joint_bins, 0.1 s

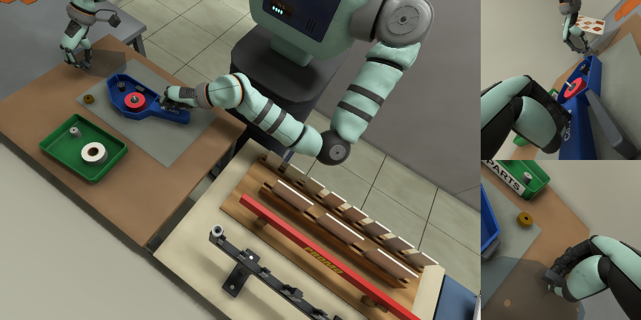R joints 82 101 -103 115 59 -36 76, 462 -433 889, 0 0 -100, 99 -11 0, 6, tips 11 30 104, 20 49 104, 6 50 105. L joints 51 18 -58 106 35 -57 45, 427 -150 890, 23 -37 -90, -48 76 -43, 0, tips 18 -37 67, 14 -42 105, 5 -37 62. Torso joints 235. Base. Camera 719 196 1483, -43 -15 -89, -57 81 14

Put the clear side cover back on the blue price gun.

132 126 132 135 131 110 145 0 128 128 128 128 128 128 128 128 128 128 128 128 128 128 128 128 0 128 128 128 128 128 128 128 128 128 128 128 128 128
